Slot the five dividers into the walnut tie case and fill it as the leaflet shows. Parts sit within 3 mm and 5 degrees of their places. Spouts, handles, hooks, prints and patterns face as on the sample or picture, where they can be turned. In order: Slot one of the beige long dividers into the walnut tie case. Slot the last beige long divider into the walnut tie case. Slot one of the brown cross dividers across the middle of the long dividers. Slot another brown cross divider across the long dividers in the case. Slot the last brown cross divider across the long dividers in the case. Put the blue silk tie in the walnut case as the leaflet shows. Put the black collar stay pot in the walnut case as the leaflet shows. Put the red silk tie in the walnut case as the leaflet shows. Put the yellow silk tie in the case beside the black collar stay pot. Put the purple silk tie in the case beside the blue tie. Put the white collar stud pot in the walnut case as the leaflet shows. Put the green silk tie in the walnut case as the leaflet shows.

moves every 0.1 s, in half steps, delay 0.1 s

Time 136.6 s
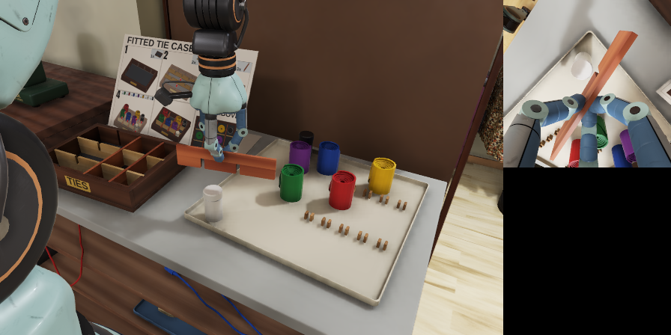C532 R486583397500600499522501597000t500490645i506505644m496505645e473454342

R404506550502452501500
R406506552501452503500
R404506550501452503500
R404506550502452501500
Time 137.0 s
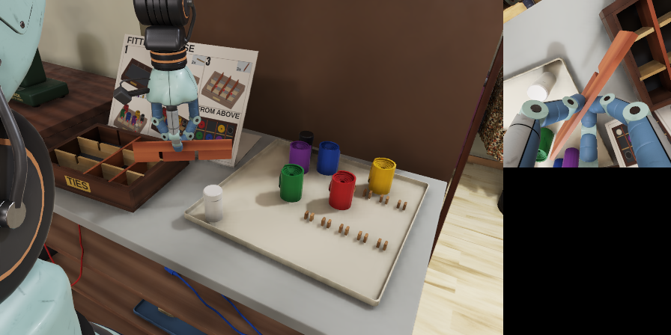C532 R465584408500600499485501599000t500490645i506505644m496505645e463458348

R406504552500452500500
R406506552500452500500m531475464
R404506550502452501500
R404506550501452503500
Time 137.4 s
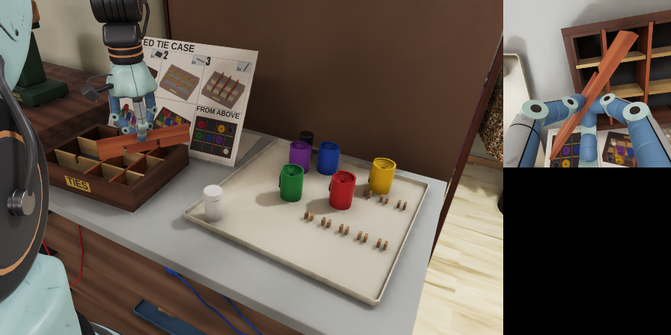C532 R443585419501600499450501587000t500490645i506505644m496505645e453463355

R404506550499452502500
R404506550500452500500
R404506550502452501500
R415508546502458501500
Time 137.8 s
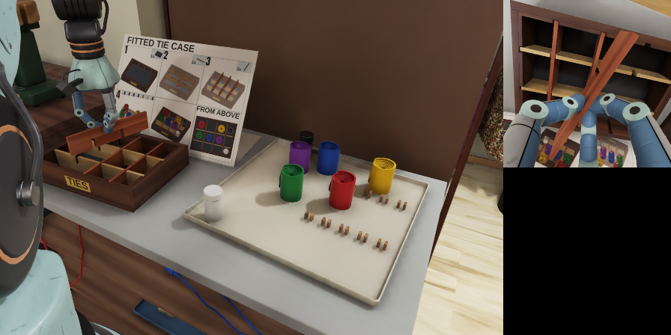C532 R422586430501600499422501563000t500490645i506505644m496505645e442472362

R428512540502464501500
R449518528502474501500
R470528516502484501500
R490526508
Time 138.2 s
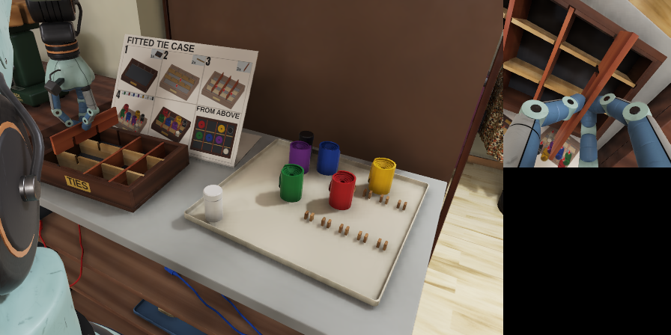C532 R408590437501600499409501542000t500490645i506505644m496505645e433482367

R499512502t501530477m530474465
hold
hold
hold
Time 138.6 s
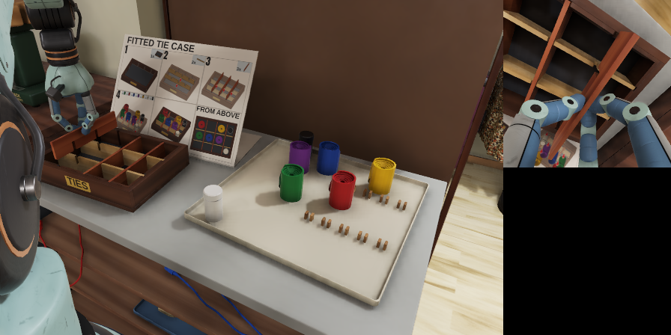C532 R407592438500600500409500541000t500490645i506505643m496505645e432485368

R502508501499500502500
R503514499498502503500
R503514499
R500512500
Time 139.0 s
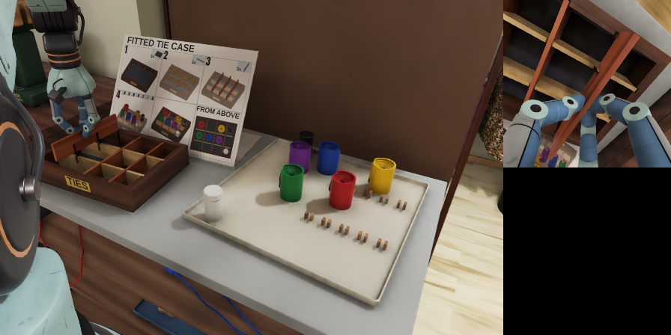C532 R407594438499600499409499542000t500490645i506505643m496505645e433486369

R501510503
R501508503
R502508501
R500510500
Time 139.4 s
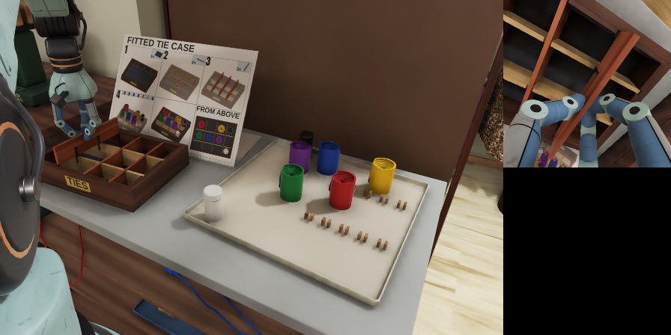C532 R408596438499600499409499542000t500490645i506505643m496505645e433488369

R499514497504500498500
R498514496508500496500
R499508497
Rt501531477
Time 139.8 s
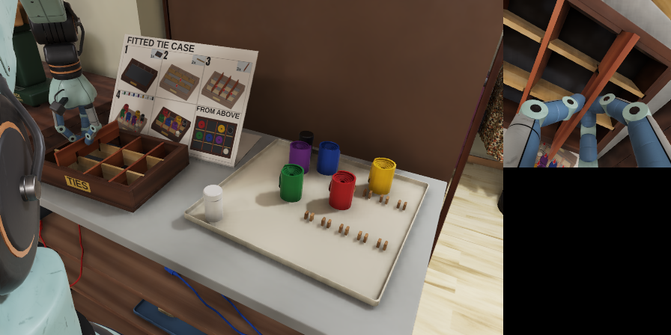C532 R407599438501600502409500542000t500490645i505505643m495505645e432488369

hold
Rt501531477
R500502500t501531477
R500514500t501531477m529473466
R500526500t501531477
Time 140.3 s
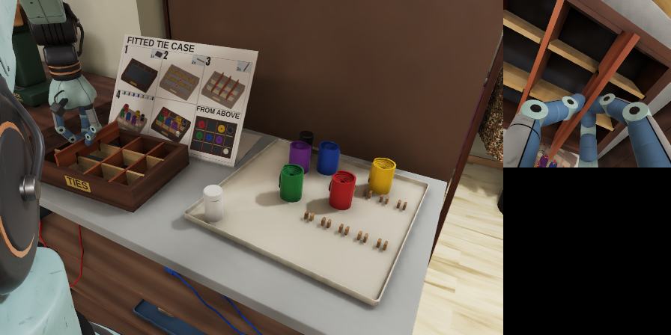C532 R408599438501600502409500542000t500490645i505505643m495505645e432487369

R500532500t501531477
R500530500t501531477
R500526500t501531477
R500520500t501531477
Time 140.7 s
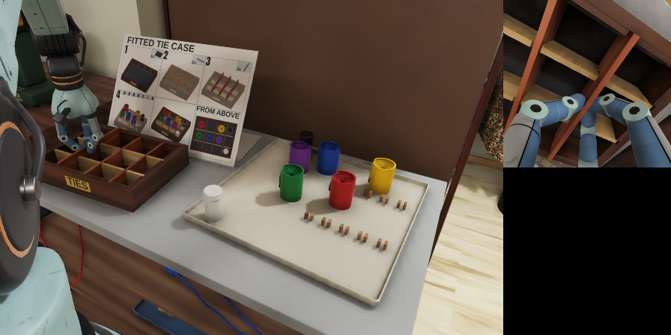C532 R407605438501600502409500542000t500490645i505505643m495504645e431491371

R500510500t501531477
R500508500t501531477
Rt501531476
Rt501531477
Rt501524484i475484478m526480476
R500506500t500509496i491494494m509491494
R500502500t500499500i501500500m499500500
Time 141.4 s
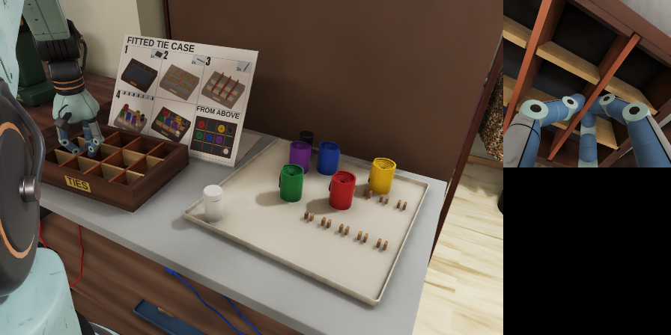C532 R407607438501600503409499542000t500490645i505505643m495505645e431492371

Rt500497500i502502500m497501500
R500500500t500496500i504502500m496502500
Rt500488500i509505501m486507500
R500494500t500487500i510504502m483507500
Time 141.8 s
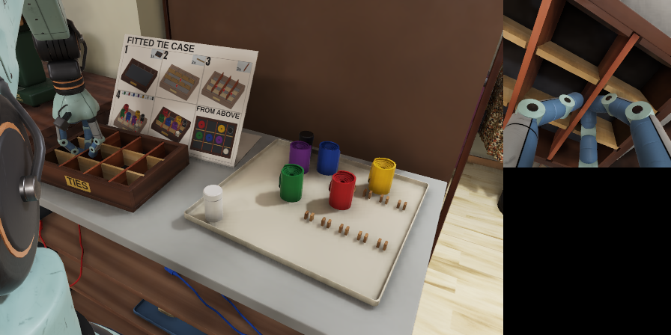C532 R407607438501600502409500542007t500486646i508507644m493506646e431492371

R500478500t500493501i511505503m487505501
R498468499i511504503m491503501
R500476500i505502502m498501501
R500492500t500501500m501500500
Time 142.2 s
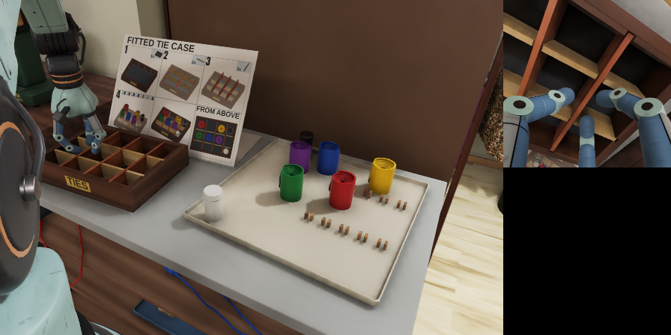C532 R407602438501600502409500542031t500476647i518511646m478512646e431490370

Rm502499500
Ri499499500m502499500
R500496500t500494500i505503499m496502500
R500480500t500485500i513507499m487507500
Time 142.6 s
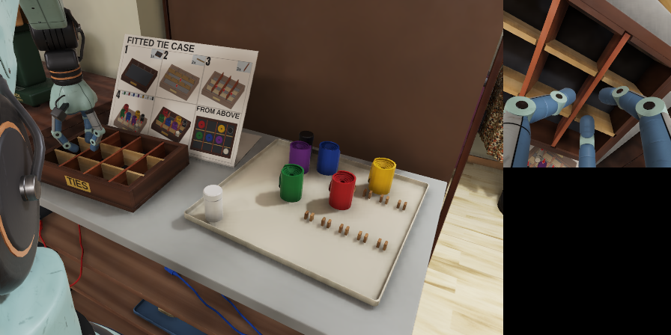C532 R407601438501600502409500542031t500477647i520512647m479512647e431489370

R503462499
R516448499500498500500i509505500
R534444500
R562454499500498500500
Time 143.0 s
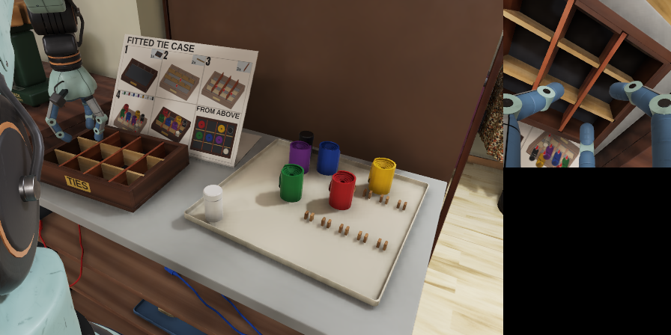C532 R410592438501600503409499541059t500462647i532519646m467518647e433484368

R586470499500496500500
R602484497498496499500
R606494498498496499500
R606500498
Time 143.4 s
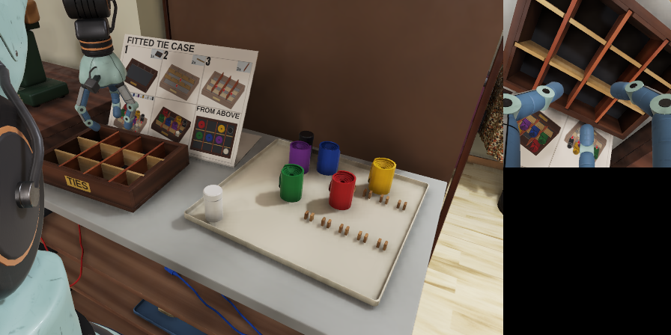C532 R429586438500600502408499539061t500462647i533519646m466519647e442477365

R606502498498496499500
R605502500498496499500
R605500500500496500500
R604500497500496500500
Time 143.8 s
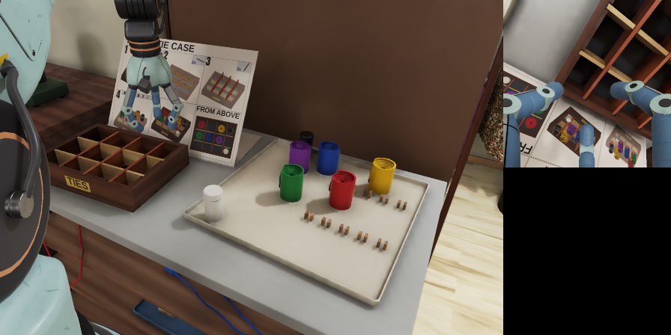C532 R452587438500600502407499536061t500462647i533519646m466519647e454475365

R606500498498496499500
R605502500498496499500
R606502498
R604500497500496500500
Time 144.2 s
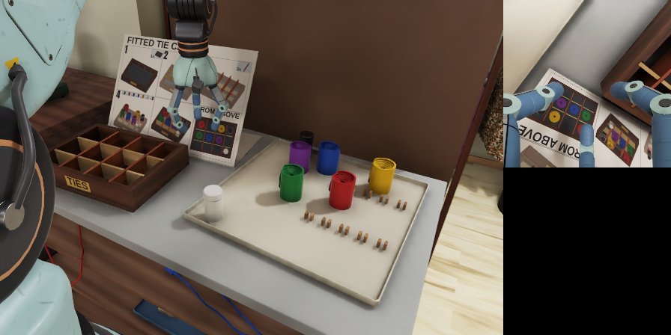C532 R476587438500600501406499533061t500462647i533519646m466519647e466477365

R606502498
R606502498498496499500
R606500498499496497500
R606500498499496497500
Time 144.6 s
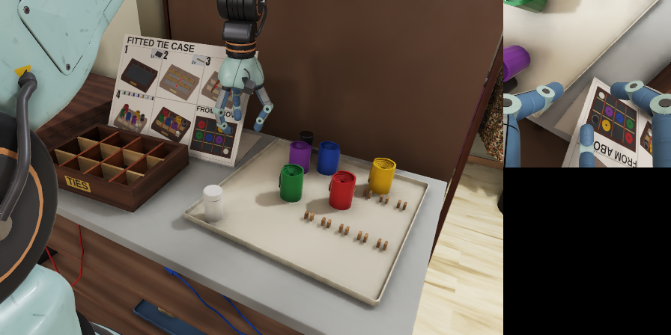C532 R499587437499600500405499530061t500462647i533519646m466519647e477480365

R606500498
R606502498500496500500
R605502500500496500500
R605502500500496500500
